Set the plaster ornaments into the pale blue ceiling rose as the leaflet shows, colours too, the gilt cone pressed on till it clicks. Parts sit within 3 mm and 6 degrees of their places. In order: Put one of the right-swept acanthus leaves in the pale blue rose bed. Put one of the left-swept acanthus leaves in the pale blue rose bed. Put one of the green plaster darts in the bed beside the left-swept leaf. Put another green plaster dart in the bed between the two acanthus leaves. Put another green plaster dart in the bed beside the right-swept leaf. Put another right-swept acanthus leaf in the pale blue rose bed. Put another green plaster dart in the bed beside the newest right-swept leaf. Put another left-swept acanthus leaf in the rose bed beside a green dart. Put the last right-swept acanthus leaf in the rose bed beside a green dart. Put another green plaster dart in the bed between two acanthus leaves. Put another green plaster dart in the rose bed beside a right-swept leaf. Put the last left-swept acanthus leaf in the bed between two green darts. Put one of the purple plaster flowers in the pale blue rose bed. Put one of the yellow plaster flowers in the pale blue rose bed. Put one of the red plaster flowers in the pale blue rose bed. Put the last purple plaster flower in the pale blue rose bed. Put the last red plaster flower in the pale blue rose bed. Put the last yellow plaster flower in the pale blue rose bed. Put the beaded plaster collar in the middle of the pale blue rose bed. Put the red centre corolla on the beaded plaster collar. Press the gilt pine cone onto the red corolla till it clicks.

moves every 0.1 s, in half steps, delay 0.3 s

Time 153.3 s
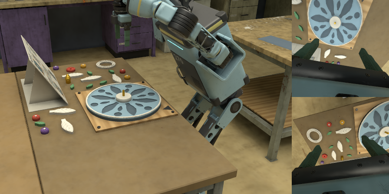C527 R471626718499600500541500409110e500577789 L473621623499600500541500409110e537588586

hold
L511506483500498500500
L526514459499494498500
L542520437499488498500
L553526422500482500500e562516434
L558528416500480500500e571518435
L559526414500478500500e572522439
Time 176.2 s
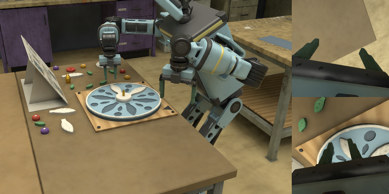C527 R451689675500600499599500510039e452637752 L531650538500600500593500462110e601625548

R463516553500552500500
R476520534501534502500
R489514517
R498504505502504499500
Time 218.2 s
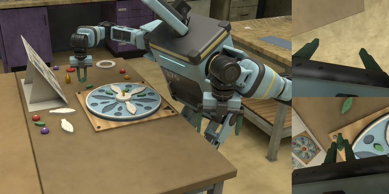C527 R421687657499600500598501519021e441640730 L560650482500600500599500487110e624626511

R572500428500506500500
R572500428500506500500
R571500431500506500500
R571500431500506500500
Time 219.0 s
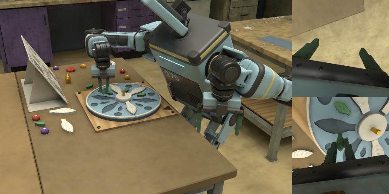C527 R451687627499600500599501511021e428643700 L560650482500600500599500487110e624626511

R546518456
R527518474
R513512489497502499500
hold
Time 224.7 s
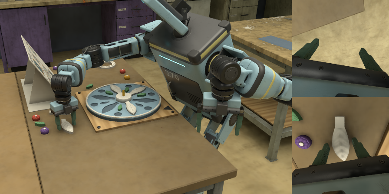C527 R412706577500600500579500561062e435649650 L560650482500600500599500487110e624626511

R500500500500500500495
hold
hold
hold
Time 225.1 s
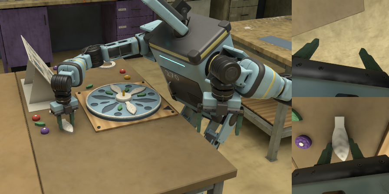C527 R412706577500600500579500561044e435649650 L560650482500600500599500487110e624626511

hold
R500470500
R501440502500504500500e495466504
R511418509500516500500e491454516
R526416521500530500500
R543426538500540500500
R560442551500544500500
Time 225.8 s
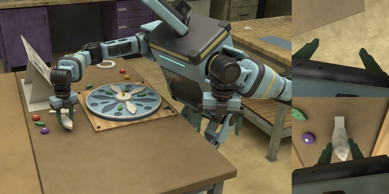C527 R412697577499600500581500558044e434645650 L560650482500600500599500487110e624626511

R572464560501548497500
R577480562501550497500e485496560
R579494563502552499500e488498562
R580500565502552499500e491502552
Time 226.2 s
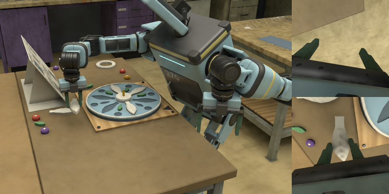C527 R423682586499600499595501531044e430639660 L560650482500600500599500487110e624626511

R578508566501552497500e492508551
R577516562499548498500
R570530556499542498500
R561540549501536497500
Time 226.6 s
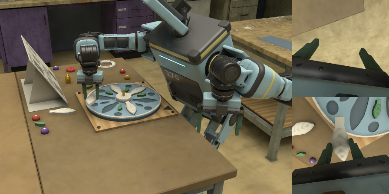C527 R440681599499600500600501492044e428638673 L560650482500600500599500487110e624626511

R540542530502524499500
R520538514502514499500
R506522504
R501506502499502498500
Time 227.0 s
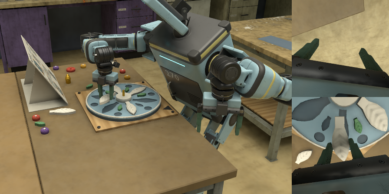C527 R455687611500600500593500463044e427642681 L560650483500600500599500487110e624626511

R500500500
hold
R500502500
R502512499
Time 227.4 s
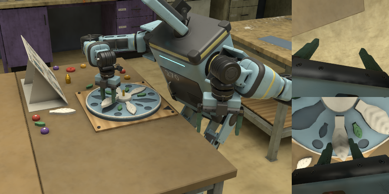C527 R456691612500600500591500459044e427645683 L560650482500600500599500487110e624626511

R502522499500498500500
R502526499
R500526500
R500520500
R500514500
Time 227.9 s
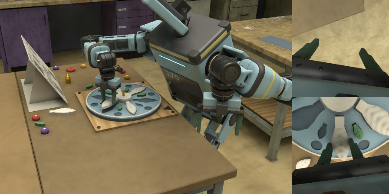C527 R456694612500600500591500459044e427646683 L560650482500600500599500487110e624626511

R500510500
R500506500
R500504500
R500502500
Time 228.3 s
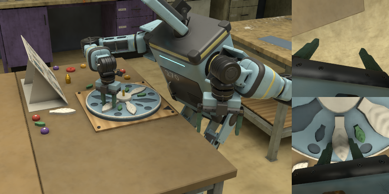C527 R456699612500600500591500459044e428649683 L560650482500600500599500487110e624626511

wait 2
R500502500500500500510
R500502500501500502508
hold
R500500500500500500500
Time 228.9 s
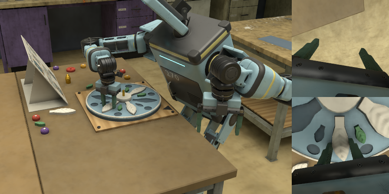C527 R456699612500600500591500459045e428649683 L560650482500600500599500487110e624626511

R498486501e498486501
R496462499500504500500e497476499
R476452498500514500503e498474505
R446460498500530500500e498478518
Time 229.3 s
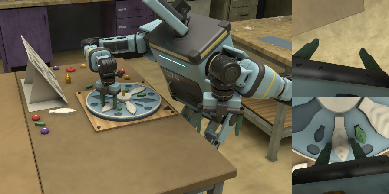C527 R456700612500600500591500460052e428649683 L560650482500600500599500487110e624626511

R418476497500548500500e499486522
R401486496500562500500e500492519
R394494494500570500500e500494513
R396498494500574500500
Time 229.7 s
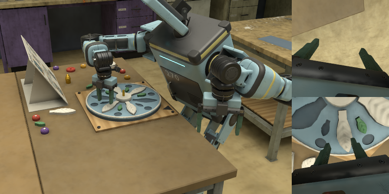C527 R450691612500600500586500449055e427644684 L560650482500600500599500487110e624626511

R396500494500576500500
R397500496501574502500
R397504496501568502500
R398508493499562503500
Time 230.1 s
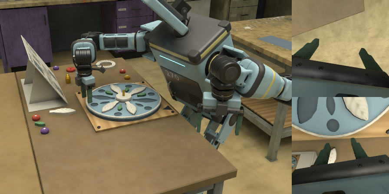C527 R428689611501600500549500413055e427643687 L560650482500600500599500487110e624626511

R417514493499548503500
R444518496501530502500
R470516498501516502500
R489508500
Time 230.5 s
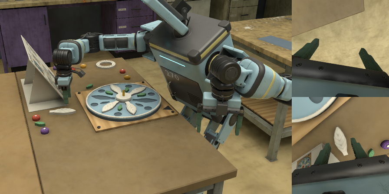C527 R402690610500600500493500400055e427643682 L560650482500600500599500487110e624626511

hold
hold
R507512502504490501500e500496500
R513522506510482503500
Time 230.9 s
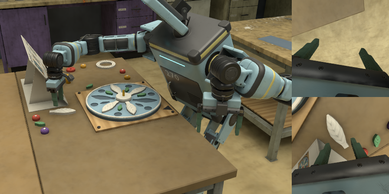C527 R397693610500600500483500402055e427644680 L560650482500600500599500487110e624626511

R515526507510480505500
R513526508510482503500
R508528506507488502500
R503530501
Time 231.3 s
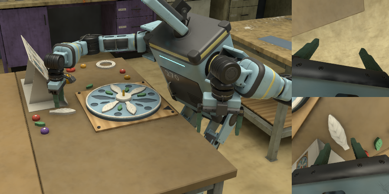C527 R398695611499600504489504401055e427644680 L560650482500600500599500487110e624626511

R499532498
R500530500
R500520500
R500508500
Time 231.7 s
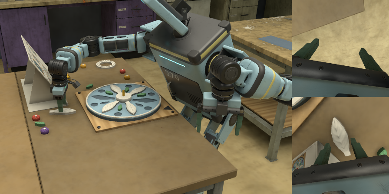C527 R400701612496600509499509400055e427646679 L560650482500600500599500487110e624626511

R500502500
R500502500500500500486
hold
R500500500
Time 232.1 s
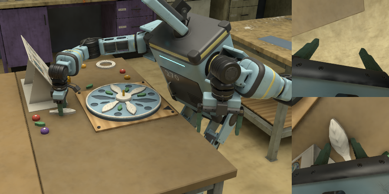C527 R400706612496600509498509400055e428648679 L560650482500600500599500487110e624626511

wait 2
R500498500500500500495
hold
R500500500
hold
R500498500
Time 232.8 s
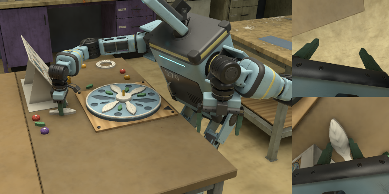C527 R400706612496600509498509400044e428648679 L560650482500600500599500487110e624626511

R500492500
R500484500497500499500
R501474497495500498500
R502466495492500496500
R502464495490500495500
R502468495490500495500
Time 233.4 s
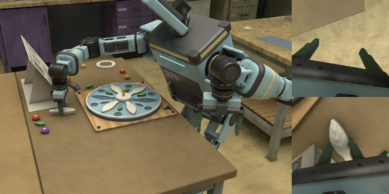C527 R400704612497600508498508400044e428648680 L560650482500600500599500487110e624626511

R502480495
hold
R500500500
hold
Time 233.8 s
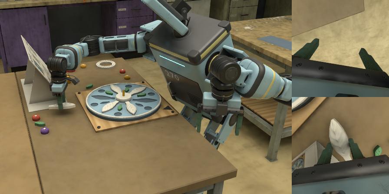C527 R400697610500600501498501400044e427646682 L560650482500600500599500487110e624626511

hold
hold
R500468500500496500500e499478504
R505438502500486500500
R522436514500460500500
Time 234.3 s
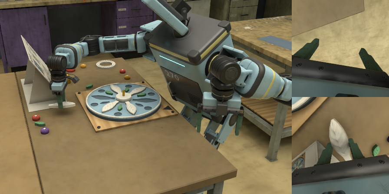C527 R400696610500600501498501400044e427646682 L560650482500600500599500487110e624626511

R538452525500436500500
R544468529500426500500
R547480530499422498500
R546490528499422498500e503494539
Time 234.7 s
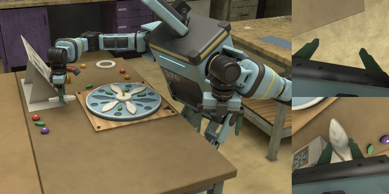C527 R403686611500600500514500401044e427641684 L560650482500600500599500487110e624626511

R543494527500422500500e504492535
R543496527502422499500
R541498526502424499500
R541498526500424500500
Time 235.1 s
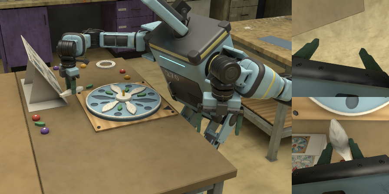C527 R413681618500600500566500425044e427639692 L560650482500600500599500487110e624626511

R541500526499422498500
R541502526501422497500e505496526
R541502526502422499500
R541504526500422500500
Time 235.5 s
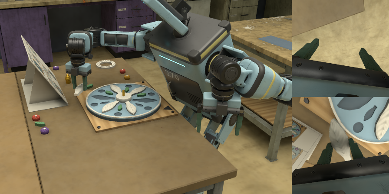C527 R422681623499600500597501475044e428639699 L560650482500600500599500487110e624626511

R541506528499424498500
R544510529500424500500
R546514528500422500500
R543524527500424500500
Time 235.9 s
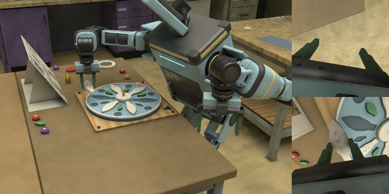C527 R432682630500600500591500541044e430640706 L560650482500600500599500487110e624626511

R540534524499430498500e509506520
R527536516501446497500
R513530508500464500500
R505520502500482500500
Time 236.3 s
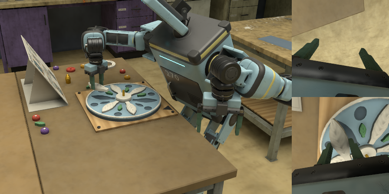C527 R441685635499600500559501580044e431642711 L560650482500600500599500487110e624626511

hold
R500500500
hold
R500500500
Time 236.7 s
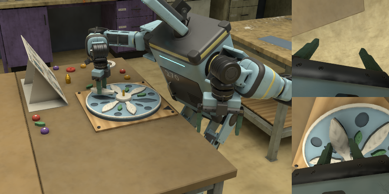C527 R445691638500600500533500594044e432643713 L560650482500600500599500487110e624626511

R502510499
R502522499
R502526499
R500526500
R500520500
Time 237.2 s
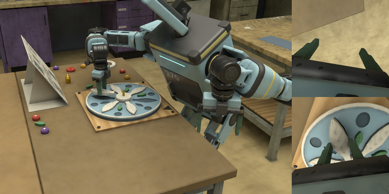C527 R445693638500600500533500594044e432644713 L560650482500600500599500487110e624626511

R500512500
R500508500
R500508500
hold
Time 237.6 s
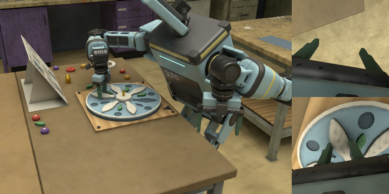C527 R445698638500600500533500594044e433646713 L560650482500600500599500487110e624626511

hold
R500502500500500500510
R500502500500500500508
hold
hold
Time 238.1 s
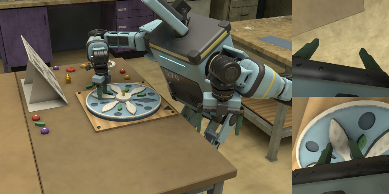C527 R446699638500600500533500594044e433646714 L560650483500600500599500487110e624626511

R500488500500502500500
R499464503500504500500
R491454516500516500486
R478462540500536500500
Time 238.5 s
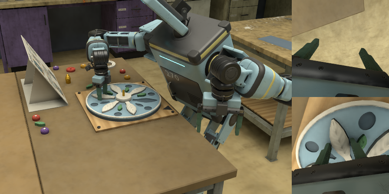C527 R445699638500600500533500594052e433647714 L560650482500600500599500487110e624626511

R469474557500554500500
R465484565500566500500
R465492563500570500500
R466498561502570499500
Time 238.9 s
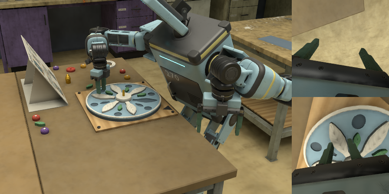C527 R443691642500600500546500589038e434643718 L560650482500600500599500487110e624626511

R467500558502570499500
R469500557500570500500
R468500560500570500500
R466502561500572500500
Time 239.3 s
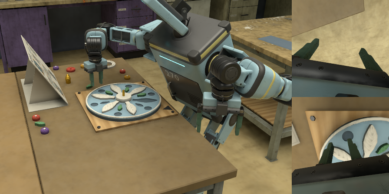C527 R436689656500600500584500554038e442641732 L560650482500600500599500487110e624626511

R466504561501570502500
R465508563503564501500
R467512558502554499500
R478516541500536500500
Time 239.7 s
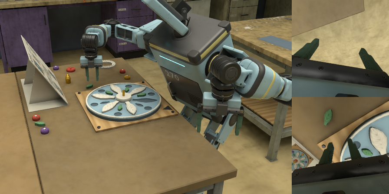C527 R428689669500600499600500502038e451639743 L560650483500600500599500487110e624626511

R487514524500520500500
hold
hold
hold
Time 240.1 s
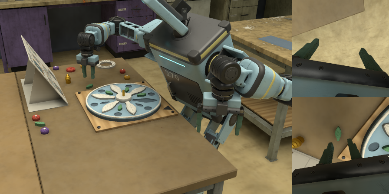C527 R422692681500600500592500462038e458637749 L560650483500600500599500487110e624626511

R503522503
R505542507500500500500
R503548508e505506507
R502544506e501506504
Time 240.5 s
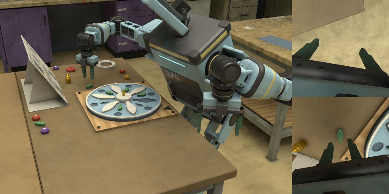C527 R421693682500600500591500459038e459637749 L560650482500600500599500487110e624626511

R501534502e498504501
R500524500e497504499
R500514500
R500506500
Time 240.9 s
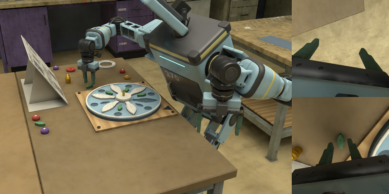C527 R422702684500600500591500459038e459637750 L560650482500600500599500487110e624626511

hold
hold
R500500500500502500480
hold
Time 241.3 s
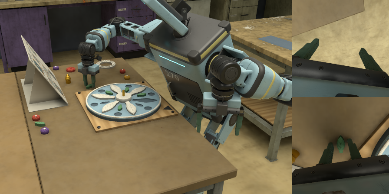C527 R422706684500600500591500459038e459638750 L560650482500600500599500487110e624626511

hold
R500500500500500500495
hold
hold
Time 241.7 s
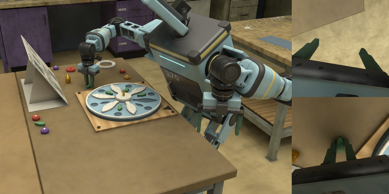C527 R422706684500600500591500458021e459638750 L560650482500600500599500487110e624626511

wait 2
R502472499500498500500
R502442495500490500500
R508430480500466500500
R517436462500442500500
R525452449500430500500
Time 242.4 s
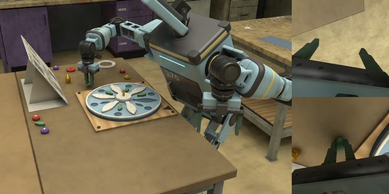C527 R422702684500600500591500460021e459638750 L560650482500600500599500487110e624626511

R526472442500428500500
R526484442500428500500
R525490445500428500500
R525494445500428500500
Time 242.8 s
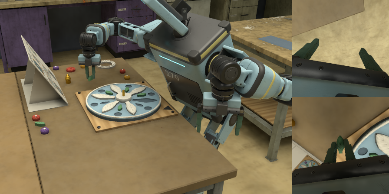C527 R427689673500600500600500510021e454638745 L560650482500600500599500487110e624626511

R524498447499430498500e463504456
R524500447499428498500e466500457
R524500447500428500500
R524500447498428501500
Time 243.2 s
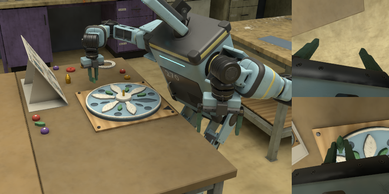C527 R432687662500600500583500555021e447640738 L560650482500600500599500487110e624626511

R524500447498428501500
R523500445500428500500
R525500445500428500500
R526502442500428500500
